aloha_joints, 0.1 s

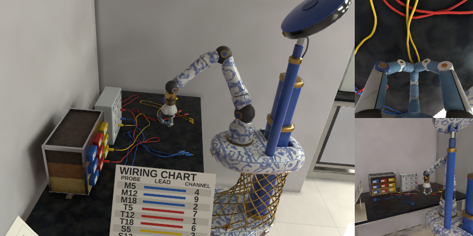R joints 60 31 55 114 141 -51 31, 464 -131 30, 4 -8 -100, -97 25 -6, 0, tips 0 -8 132, 8 3 133, -6 5 132. Torso joints 468. Base. Camera 710 1411 990, -17 -85 -50, -99 15 7
[1.044, 0.547, 0.962, 1.983, 2.464, -0.892, 0.542, 0.00, 0.000, -0.008, 0.132, 0.008, 0.003, 0.133, -0.006, 0.005, 0.132, 0.468, 0.000, 0.000, 0.000]

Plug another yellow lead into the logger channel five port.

[1.007, 0.603, 0.944, 1.970, 2.464, -0.887, 0.562, 0.00, 0.000, -0.001, 0.128, -0.002, -0.001, 0.125, 0.001, 0.000, 0.126, 0.468, 0.000, 0.000, 0.000]
